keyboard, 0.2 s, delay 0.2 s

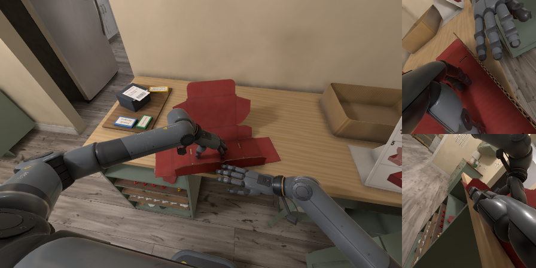R 142 617 247, -35 92 15, -85 -38 36, 28, tips 57 103 74, 33 143 96, 6 153 102, -22 143 98. L 36 590 380, 0 100 2, -100 1 -7, 78, tips 16 0 124, 28 -95 125, 6 -95 124, -17 -97 121. Base. Head 12 50. Camera 1408, 0 77 64, 100 0 0

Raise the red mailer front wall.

R> d3 r12 s18 L> z2 thumb 0 1 0
